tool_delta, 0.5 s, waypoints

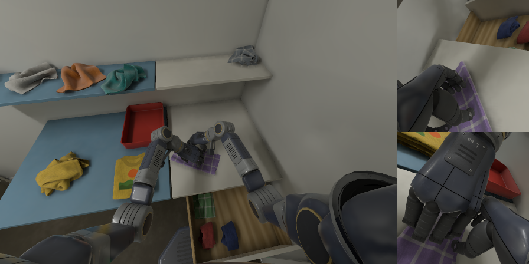R -8 693 413, -1 100 0, -95 -1 32, 44, tips 15 17 124, 21 76 125, 4 76 125, -13 76 122, -27 79 109. L -32 694 342, 7 99 16, -95 2 31, 43, tips 15 -18 124, 21 -76 125, 4 -76 126, -13 -77 121, -28 -79 109. Base. Head -10 52. Camera 1491, 0 79 61, 100 0 0

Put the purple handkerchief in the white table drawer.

R500500520500500500501t500500500i500500500r500500500l500500500 L503500520500500500501t500500500i500500500m500500500r500500500l500501500 B500500500
